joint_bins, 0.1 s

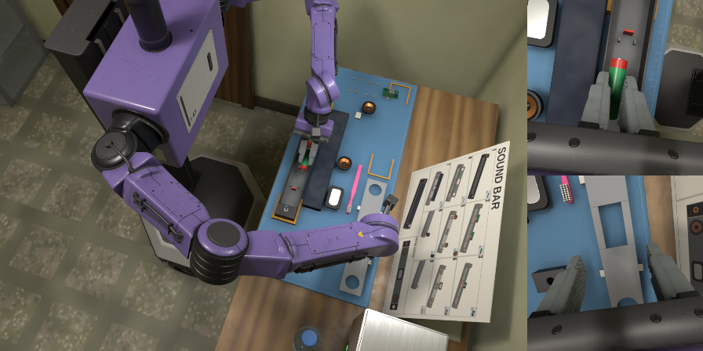R joints 102 31 56 73 106 69 -80, 599 -157 95, 0 28 -96, 100 0 0, 68. L joints 73 48 85 120 65 61 -37, 393 29 69, 0 -49 -87, -100 1 0, 16. Torso joints 702. Base. Camera 486 -544 1160, -16 40 -90, 95 31 -2

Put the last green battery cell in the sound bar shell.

128 128 128 128 128 128 128 184 128 125 128 128 125 128 132 1 128 128 128 128
